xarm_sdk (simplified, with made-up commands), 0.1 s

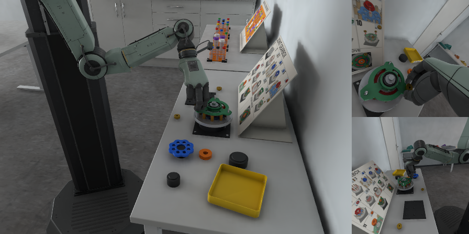R 247 451 114, 0 0 -100, 100 -2 0, 17, tips 20 38 148, 31 75 150, 8 75 150, -13 52 68. Base. Camera 1046 167 603, -81 20 -54, 25 97 -2
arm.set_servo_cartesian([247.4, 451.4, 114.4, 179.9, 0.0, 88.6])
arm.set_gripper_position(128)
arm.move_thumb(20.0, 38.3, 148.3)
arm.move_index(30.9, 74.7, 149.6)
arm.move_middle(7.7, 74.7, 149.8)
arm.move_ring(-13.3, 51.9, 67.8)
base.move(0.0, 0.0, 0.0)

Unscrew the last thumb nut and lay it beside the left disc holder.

arm.set_servo_cartesian([247.4, 451.5, 120.3, 179.9, 0.0, 89.1])
arm.set_gripper_position(19)
arm.move_thumb(21.0, 49.6, 145.2)
arm.move_index(29.3, 69.6, 147.7)
arm.move_middle(7.4, 68.3, 146.9)
arm.move_ring(-13.3, 52.0, 67.8)
base.move(-0.1, 0.0, 0.0)
